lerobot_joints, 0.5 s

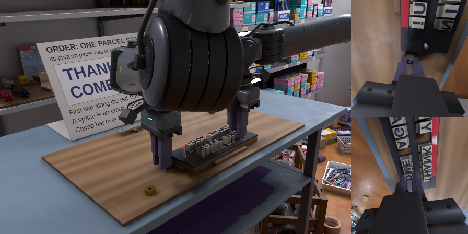R joints -11 21 -49 109 -18 -89 -18, 207 -76 851, 3 -9 -100, 100 -2 3, 15. L joints -13 16 -21 103 -59 -79 -15, 259 141 830, 0 0 -100, -99 15 0, 15. Torso joints 595. Base. Camera -245 574 1177, 68 -65 -34, -70 -72 -3
{"right_j1.pos": -11.1, "right_j2.pos": 21.2, "right_j3.pos": -49.0, "right_j4.pos": 109.5, "right_j5.pos": -18.4, "right_j6.pos": -89.1, "right_j7.pos": -18.5, "right_grip.pos": 16, "left_j1.pos": -13.3, "left_j2.pos": 15.7, "left_j3.pos": -21.5, "left_j4.pos": 102.8, "left_j5.pos": -59.4, "left_j6.pos": -79.4, "left_j7.pos": -14.7, "left_grip.pos": 16, "t1.pos": 595.0, "forward.pos": 0.0, "left.pos": 0.0, "turn_left.pos": 0.0}

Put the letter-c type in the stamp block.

{"right_j1.pos": -18.0, "right_j2.pos": 17.5, "right_j3.pos": -38.0, "right_j4.pos": 110.0, "right_j5.pos": -21.9, "right_j6.pos": -84.6, "right_j7.pos": -26.0, "right_grip.pos": 0, "left_j1.pos": -13.3, "left_j2.pos": 15.6, "left_j3.pos": -21.3, "left_j4.pos": 102.8, "left_j5.pos": -59.5, "left_j6.pos": -79.5, "left_j7.pos": -14.8, "left_grip.pos": 0, "t1.pos": 594.7, "forward.pos": 0.0, "left.pos": 0.1, "turn_left.pos": 0.0}
